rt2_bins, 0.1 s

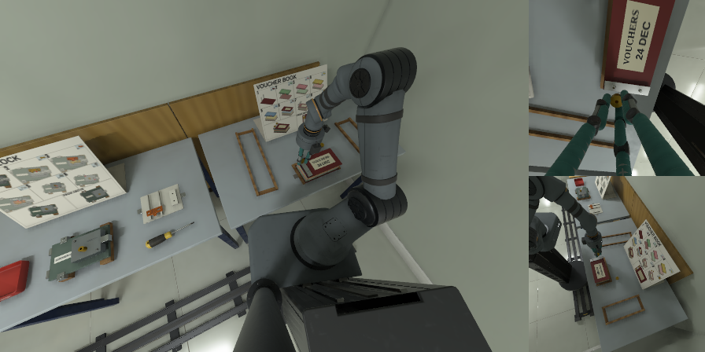R 437 -72 108, -2 0 -100, -37 -93 1, 23. Base. Camera 5 161 808, 47 -6 -88, -13 -99 0

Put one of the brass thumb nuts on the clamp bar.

0 129 128 128 128 128 130 220 128 128 128
